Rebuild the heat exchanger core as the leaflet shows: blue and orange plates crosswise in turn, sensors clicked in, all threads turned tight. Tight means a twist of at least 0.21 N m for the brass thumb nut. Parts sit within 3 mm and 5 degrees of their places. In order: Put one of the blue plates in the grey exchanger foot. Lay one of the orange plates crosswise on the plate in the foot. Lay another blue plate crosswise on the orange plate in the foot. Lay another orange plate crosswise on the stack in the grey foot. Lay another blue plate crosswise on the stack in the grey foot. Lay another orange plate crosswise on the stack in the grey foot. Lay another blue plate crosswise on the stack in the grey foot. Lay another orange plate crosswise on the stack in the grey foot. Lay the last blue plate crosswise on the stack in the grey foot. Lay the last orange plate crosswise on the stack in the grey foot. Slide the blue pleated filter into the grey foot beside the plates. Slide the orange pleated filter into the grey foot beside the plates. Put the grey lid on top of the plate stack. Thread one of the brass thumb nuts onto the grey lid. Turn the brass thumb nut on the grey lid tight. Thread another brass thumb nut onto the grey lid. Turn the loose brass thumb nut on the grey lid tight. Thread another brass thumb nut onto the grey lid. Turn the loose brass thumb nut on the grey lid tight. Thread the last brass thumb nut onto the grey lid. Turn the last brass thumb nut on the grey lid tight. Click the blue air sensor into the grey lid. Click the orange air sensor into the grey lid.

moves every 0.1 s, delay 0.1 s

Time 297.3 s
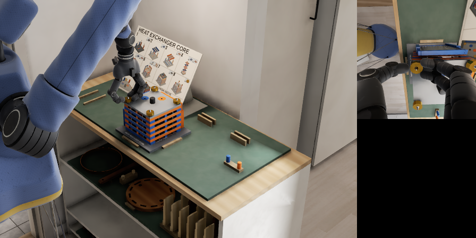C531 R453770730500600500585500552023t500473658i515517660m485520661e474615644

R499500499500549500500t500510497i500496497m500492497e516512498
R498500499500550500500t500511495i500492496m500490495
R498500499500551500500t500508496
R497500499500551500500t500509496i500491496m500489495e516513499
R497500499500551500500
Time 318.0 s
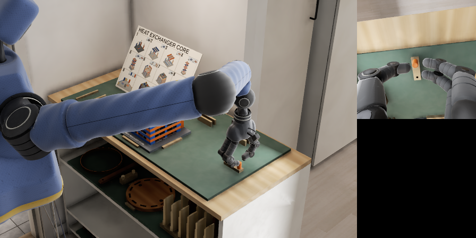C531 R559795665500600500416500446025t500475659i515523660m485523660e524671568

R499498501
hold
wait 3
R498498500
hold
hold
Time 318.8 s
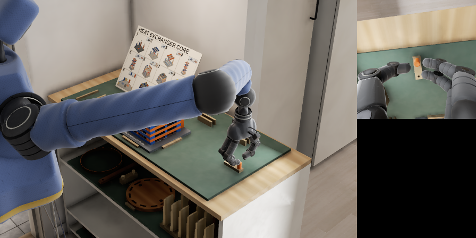C531 R559795665500600500416500446025t500475659i515523660m485523660e524671568

hold
R500505501
R500512501
R499516500
R499514500
R498507500
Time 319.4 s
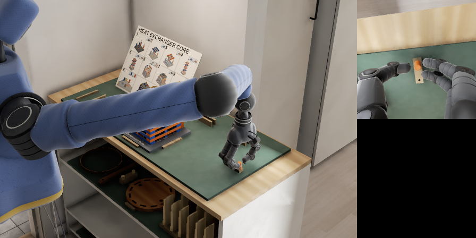C531 R559801665500600500416500446025t500475659i515523660m485523660e525675569

hold
hold
hold
Rt500504500i500496500m500496500
Rt500505500i500495500m500495500
Ri500495500m500495500
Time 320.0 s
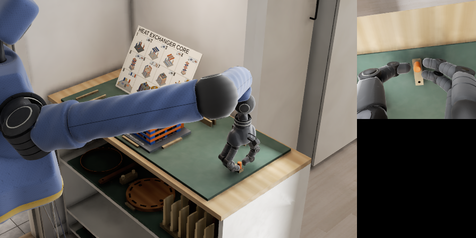C531 R559801665500600500416500446021t500477659i515521660m485521660e525675569

Rt500504500i500495500m500495500
Rt500503500i500495500m500495500
Rt500503500i500495500m500495500
Rt500504500i500495500m500495500
Rt500504500i500495500m500495500
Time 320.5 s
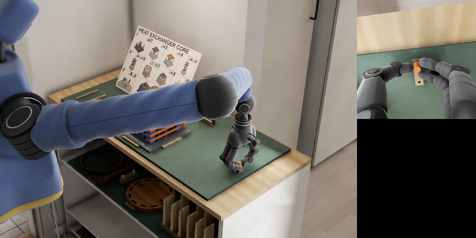C531 R559801665500600500416500446009t500483659i515513660m485514660e525675569

Rt500504500i500495500m500495500
Rt500500499i500499499m500498499
Rt500502498i500498498
Rt500504497i500497497m500499498
Rm500498498
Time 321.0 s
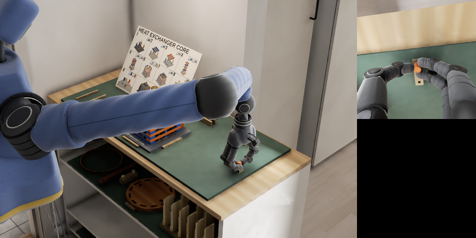C531 R559801665500600500416500446003t500485658i515511660m485510660e525675569

R499498500t500504498i500496499m500497499
R499497500
R499495501
R499494501t500504498i500496498
R499494500
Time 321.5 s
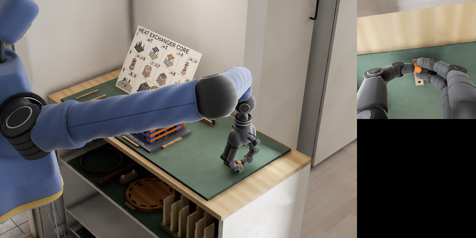C531 R559800665500600500416500446002t500486658i515511660m485509660e525674569

R498492500
R498489501
R497482502499501500500
R492466509499505500500e495483506
R484449518500509500500e492475509
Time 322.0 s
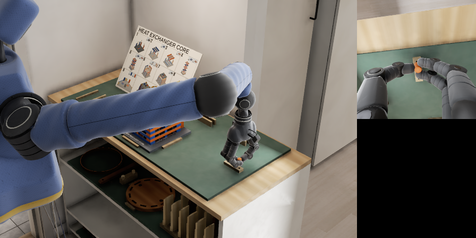C531 R558792666500600500414500449002t500486658i515511660m485509660e524670569

R472437532500516500500e491471516
R463436542500521500500e492472526
R457439549499524500500e492473534
R456447550499526500500e491473538
R456464550500526501500e485465544
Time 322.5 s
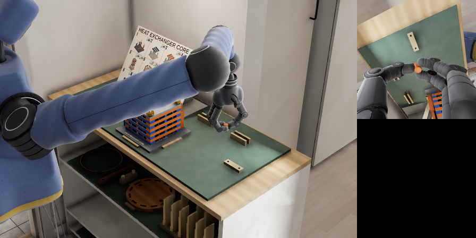C531 R542764684501600500402501479002t500486658i515511660m485509660e518654582

R456480551500526501500e482463547
R455492549500525501500i500495497e489480546
R455497549500526500500e497498544
R457500548501526500500e500505543
R456500550501526500500e491494547
